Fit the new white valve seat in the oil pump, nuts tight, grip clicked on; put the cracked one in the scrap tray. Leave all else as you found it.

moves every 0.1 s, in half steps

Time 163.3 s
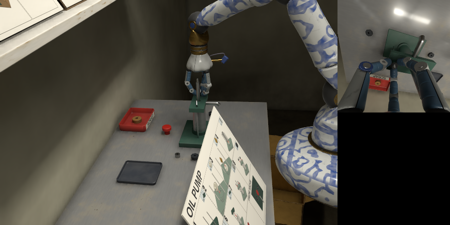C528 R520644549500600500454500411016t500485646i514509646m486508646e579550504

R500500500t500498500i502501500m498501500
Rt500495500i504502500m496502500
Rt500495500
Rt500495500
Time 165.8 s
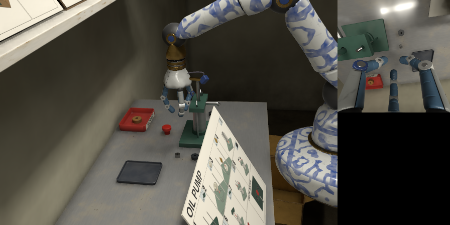C528 R498645513500600500421500439032t500476646i521512646m479512646e571553492

R480596464498512500500
R483598473500508502500
R488598483500506502500
R495584490
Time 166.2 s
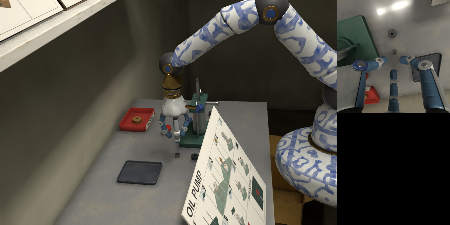C528 R495666507501600500417501444032t500476646i521512646m479512646e561560489

R500564496
R500534500
hold
hold
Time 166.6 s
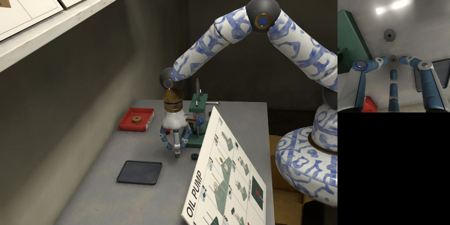C528 R495675507500600500417500445032t500476646i521512646m479512646e558564490

hold
R502516500
R502532500t500502500i498499500m502499500
R500532502t500508500i493496500m507496500
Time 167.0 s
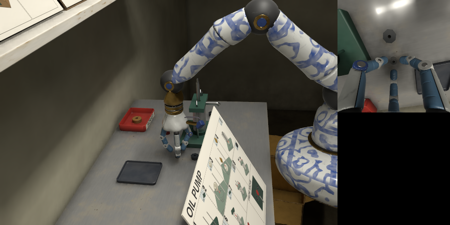C528 R495678506500600500417500445031t500476646i521512646m480512646e557565490

R500522502t500511500i490494500m510494500
R500512500t500501500i497499499m502498499
Rt500505498i493496497m507496497
Rt500501500i498499500m502499500
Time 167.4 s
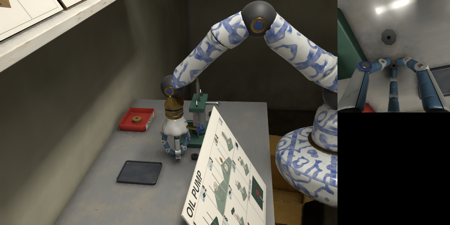C528 R495681507500600500417500445017t500483646i514508646m486508646e555566490

Rt500505499i494497498m506497498
Rt500507498i491495496m509495496
Rt500508497i490494495m510495495
Rt500507497
Ri491495495
R500496500
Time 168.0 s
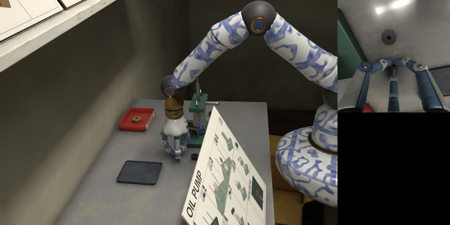C528 R495681507500600500417500445013t500486646i512507646m488507646e555566490

R500474500
R500446500
R502416500
R502400502
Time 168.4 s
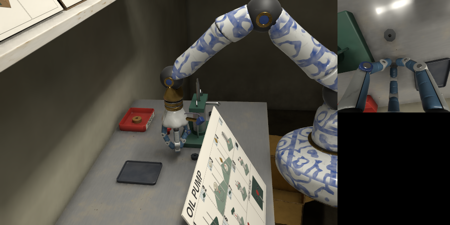C528 R495671507500600500417500445013t500486646i512507646m488507646e560562490

R505392506
R509390509
R522396522e548464497
R538404537
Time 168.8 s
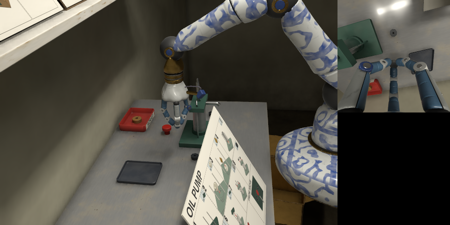C528 R497649509499600500417500445013t500486646i512507646m488507646e570553490

R551418551
R558432561
R560444565
R558456559
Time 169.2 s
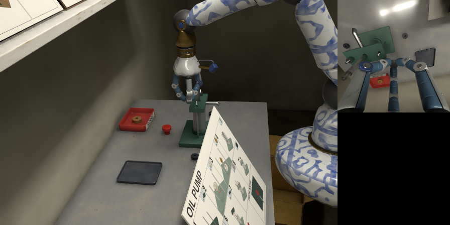C528 R509634520499600500417499445013t500486646i512507646m488507646e581547492

R542482542
R525506526
R509512511
hold
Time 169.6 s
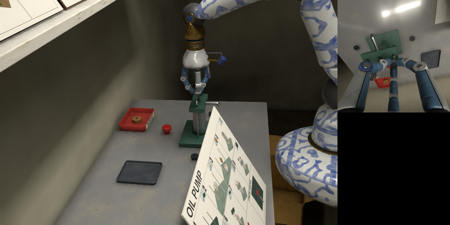C528 R515632527500600500417500445013t500486646i512507646m488507646e585545494

hold
hold
R498520500
R496540502
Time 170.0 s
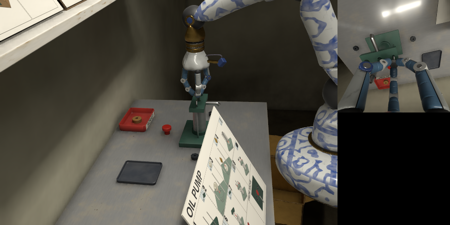C528 R515635527500600500417500445013t500486646i512507646m488507646e585545494

R496538502
R498522500
R500508500
hold
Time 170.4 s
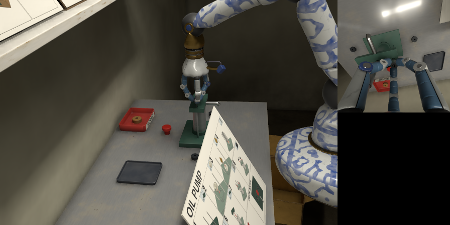C528 R514640527500600500417500445013t500486646i512507646m488507646e582547494

Ri490496495
hold
R500502500
R500510500
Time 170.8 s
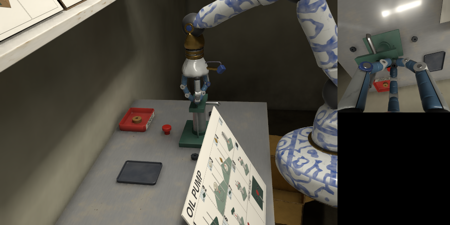C528 R514640527500600500417500445013t500486646i512507646m487507646e582547494

R500520500
R500522500
R500518500t500505498i493497497m507497497
R500510500t500502499i498499499m503499499
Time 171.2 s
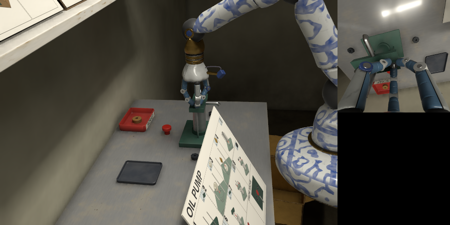C528 R514644527500600500417500445013t500486646i512508646m487507646e581547495

Rt500499500i501500500m499500500
Rt500498500i501501500m499501500
Rt500498500i501501500m498501500
Rt500497500i502501500m498501500
Rt500495500i504502500m496503500
Rt500494500i504502500
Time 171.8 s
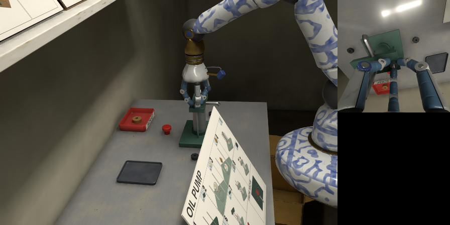C528 R514644527500600500417500445020t500482646i515509646m484509646e581547495

Rt500494500i504502500m497502500
hold
Rt500500501
hold
Rt500502499i497498499m503498499
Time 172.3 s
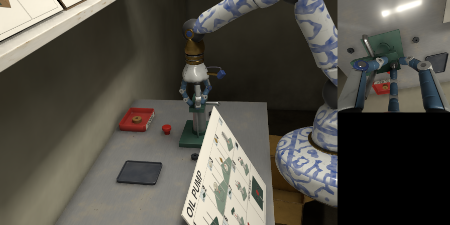C528 R514644527500600500417500445028t500477647i519511646m482511646e581547495

Rt500501499i501500500m499500500
Rt500501500
R500494500t500500501i502501501
R500472500
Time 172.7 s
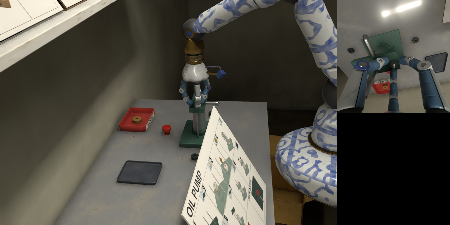C528 R514643527500600500417500445028t500478647i519511646m481510646e581547495

R500450500
R499444492500498500500
R498456478500492500500t500497500i502501500m498502501
R491492451500482500500t500494500i505503500m495503501
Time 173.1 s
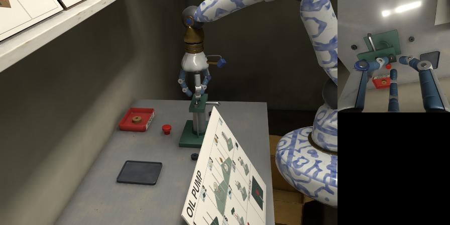C528 R514634524500600500419500441030t500477647i520512647m480511647e585545493

R485528429500472500500m495503500
R484554417500468500500
R484568415500468500500
R487582429500472500500
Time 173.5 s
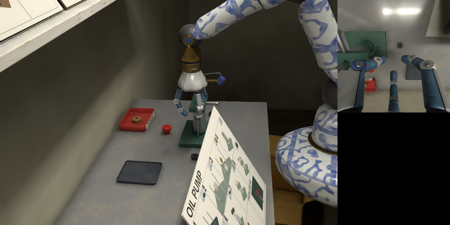C528 R510646507500600501434501425040t500472647i524514647m476514646e582546490

R491596449498480500500
R493606471498488502500e451528491
R497608488
R500594498
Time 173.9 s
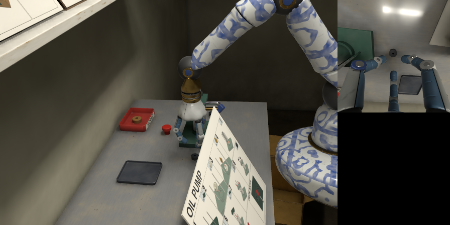C528 R509668501500600500440500420040t500472647i525514647m476514646e572552488

R502572502
R502538502
hold
hold
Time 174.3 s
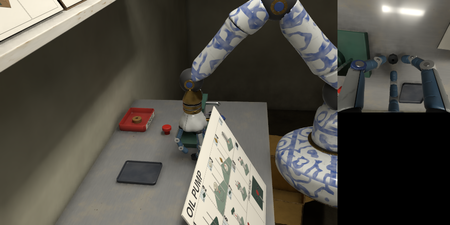C528 R509675501500600500440500420040t500472647i525514647m476514646e567556489

hold
R500516502
R500530502t500503500i497498500m502499500
R500532502t500509500i492495500m507496500
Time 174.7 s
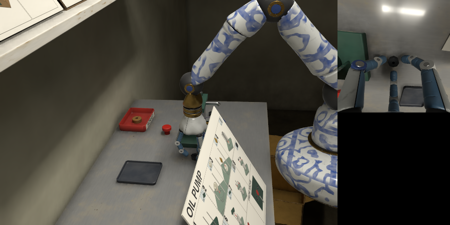C528 R509679502500600500440500420038t500474647i523514647m477513646e565557489

R500522502t500511500i490494500m510494500
R500512500t500504499i495497498m505497499
R500504500t500502500i498499500m501500500
R500500500t500504498i494497497m504498498
Rt500510496i489494495m510495495
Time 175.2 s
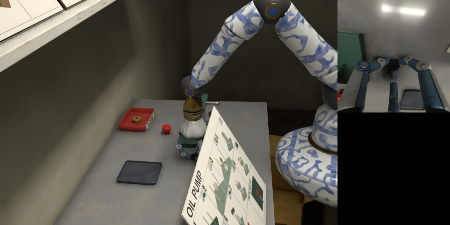C528 R509681502500600500440500420025t500481647i518510647m482510646e564558490

Rt500513494i484491492m516491492
hold
Ri485491492
Rm514492493
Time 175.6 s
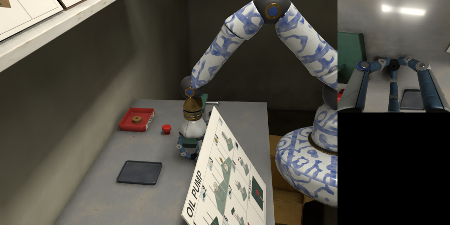C528 R509681502500600500440500420022t500482646i516510646m483510646e564558490

R500496500
R500474500
R500450500
R502422502
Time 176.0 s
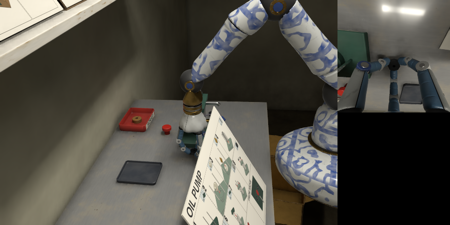C528 R509674502499600500440499420022t500482646i516510646m483510646e567556489

R500404504
R503394512
R504396524500500498500
R508400539
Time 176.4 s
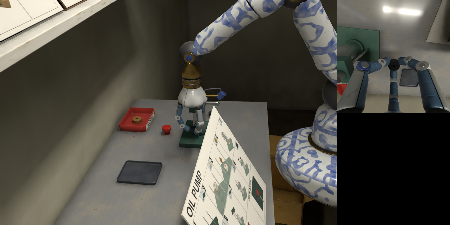C528 R510652505499600500440499420022t500482646i516510646m483510646e578549490

R509408553
R512416565
R513424573
R513432571
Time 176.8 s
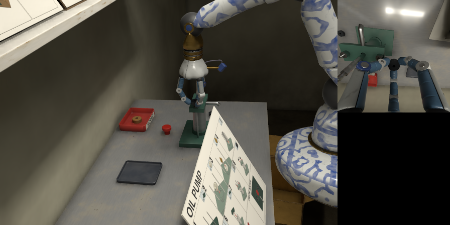C528 R513635519499600500440499420022t500482646i516510646m483510646e585545493

R512444563
R508474545
R505502528
R501512512
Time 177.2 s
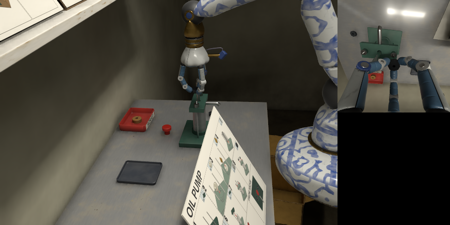C528 R514631527500600499440500420022t500482646i516510646m483510646e586545495

hold
hold
hold
R500524498
R500546498
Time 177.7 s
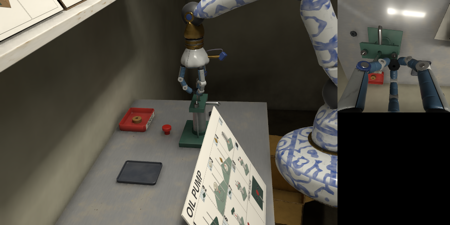C528 R514633527500600500440500420022t500482646i516510646m483510646e585546495

R500542500
R500524500
R502510500
hold
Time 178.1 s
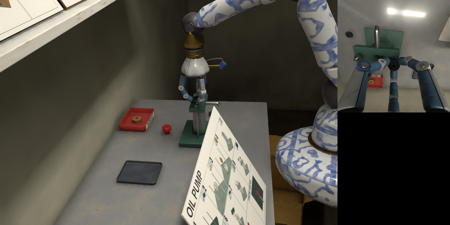C528 R514639527500600500440500420022t500482646i516510646m483510646e583546496

Ri486490492m513491493
hold
Rt500514493i483488490m516490491
R500504500t500520489i476485484m523486485
R500508500500504500500t500521489i475485483m524486485
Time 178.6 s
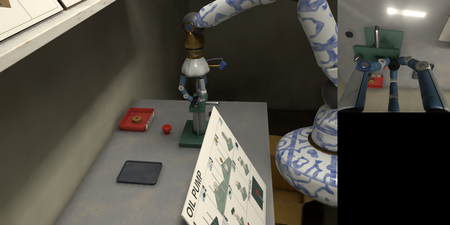C528 R514640527500600500440500420021t500482646i517509646m484509645e583546496

R500506500500532500500i474485483e493502491
R500502500500564500500
R500500500500580500500
R500500500500584500500
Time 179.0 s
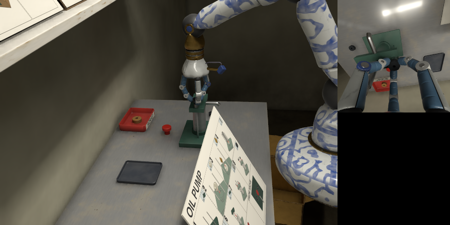C528 R514640527500600500414500448020t500483646i516509646m484509645e582547494

R500500500500584500500
R500500500500584500500
R500500500498584500500
R500500500498578500500t500516492i480488488m518489489
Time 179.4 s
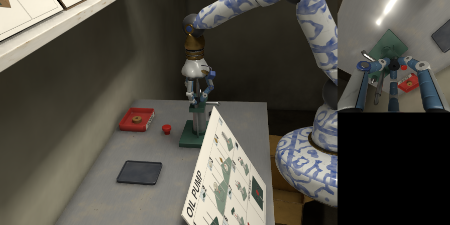C528 R514640527500600500400500507020t500483646i517509646m484509645e581547492

R500500500500550500500t500505498i493496497m507496497
Rt500499500i500501500m499500500
Rt500499500i501501500m499501500
Rt500499500i501501500m498501500
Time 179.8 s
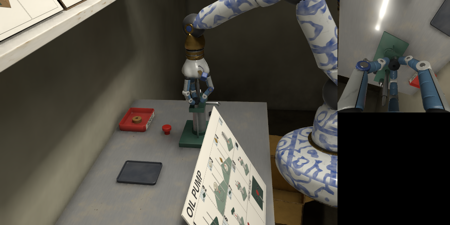C528 R514640527500600500404500529025t500480646i519510646m482510646e581547491

Rt500498500i501501500
Rt500494500i504503500m496502500
Rt500493500i504503500m495503501
Rt500495500m496502501
R500500500
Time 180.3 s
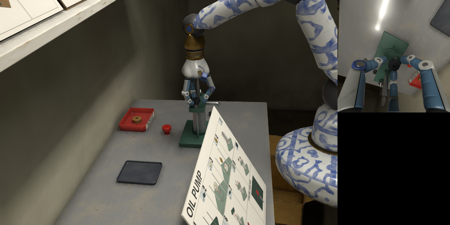C528 R514640527500600500404500529036t500474646i522513646m478513646e581547491

R500500500500498500500t500498500i503502500m497502500
R500496498500484500500t500496500i504503500m496503500
R500492498500468500500t500496500i504502500
R500492498500454500500
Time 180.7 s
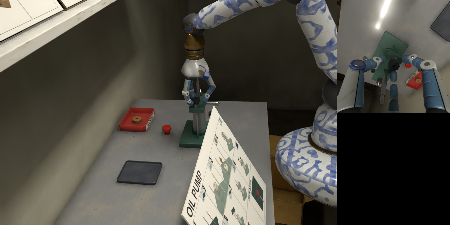C528 R514640527500600500402500517044t500470646i526515647m474515647e581547492

R500496500500442500500
R500500500500436500500
R500500500500440500500
R500498500500462500500
